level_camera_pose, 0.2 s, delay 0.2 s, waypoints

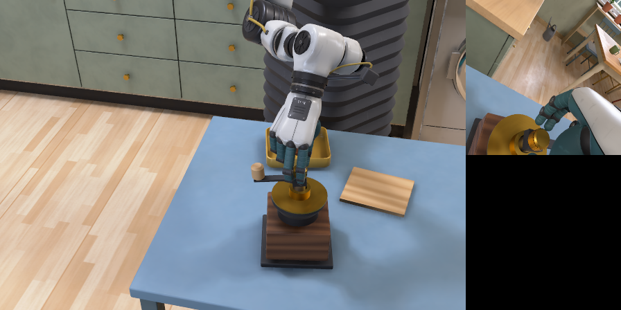R 107 708 871, -1 100 1, -40 0 -92, 37, tips 15 21 125, 24 72 125, 6 73 125, -10 41 64, -22 40 57. Base. Camera 902, -2 61 79, 100 3 0
R527677468499600501460500408037t500500500i500500500m500500500r500500500l500500500 B500500500

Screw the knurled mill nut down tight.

R527677468499600501543501410036i500501500r500499501l501500501
